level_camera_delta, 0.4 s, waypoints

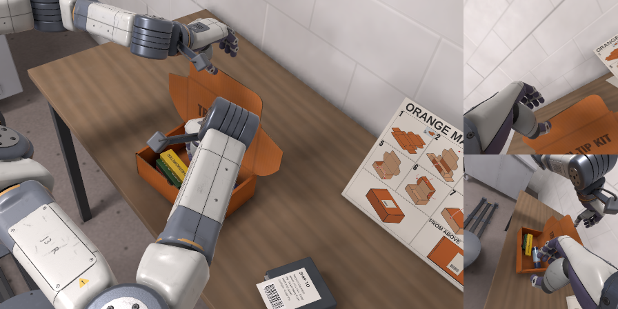R -17 669 592, 0 100 0, -29 0 96, 37, tips 15 21 124, 21 73 125, 4 73 125, -13 74 122, -28 76 109. L 22 621 861, 31 90 32, -61 44 -65, 41, tips 15 -19 124, 21 -75 126, 4 -75 125, -13 -76 122, -27 -78 109. Base. Camera 1798, 5 73 68, 100 -7 0

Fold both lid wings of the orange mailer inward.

R500500500500500500501t500500500i500500500m500500500r500500500l500500500 L499543499500500500473t500487500i500513500m500512500r500515500l500513500 B500500500
